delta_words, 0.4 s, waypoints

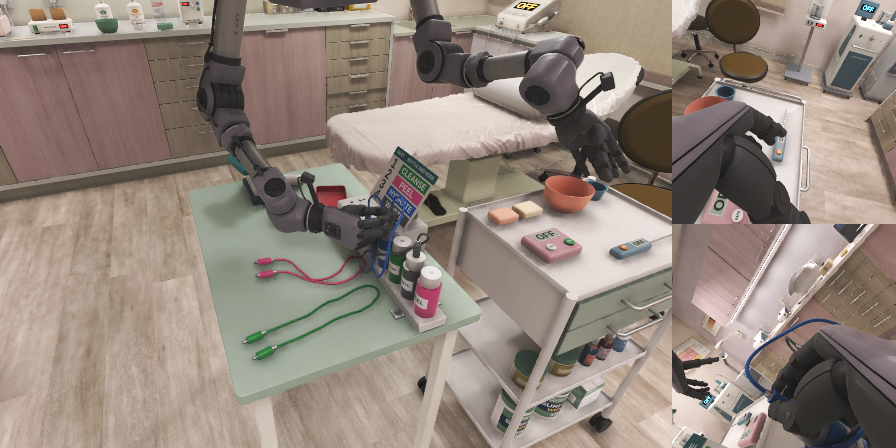R 111 468 713, 94 2 33, 33 -3 -94, 8, tips 15 33 124, 21 56 125, 5 56 124, -12 42 56, -28 39 51. L 529 361 699, 36 71 -61, -68 -25 -69, 96, tips 15 12 123, 26 -105 124, 5 -106 125, -16 -106 122, -40 -102 103. Base. Camera 623, 0 57 82, 100 0 0

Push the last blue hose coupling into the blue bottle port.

R down 8 tipaway 0 close 8t505536482i498481491m500484491r500500500l500500500 L right 0 B500500500
